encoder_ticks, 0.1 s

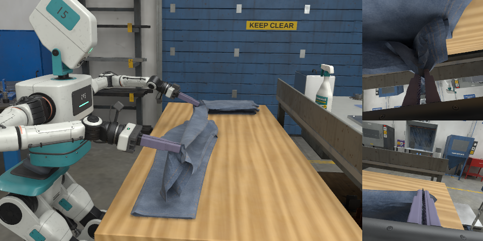R joints 99 88 -101 128 -162 37 76, 575 -360 179, 98 6 -21, 6 -100 0, 4. L joints 111 90 -109 111 59 -30 35, 593 446 145, 92 -7 -40, 7 100 -1, 10. Torso joints 214. Base. Camera 682 -1308 517, -10 96 -26, 99 10 1
3180,3053,902,3503,204,2474,2912,4,3308,3074,811,3309,2724,1709,2442,10,214,0,0,2048

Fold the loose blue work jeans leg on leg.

2937,3033,1144,3489,196,2474,2900,3,3380,3062,728,3297,2676,1734,2489,5,216,0,0,2048
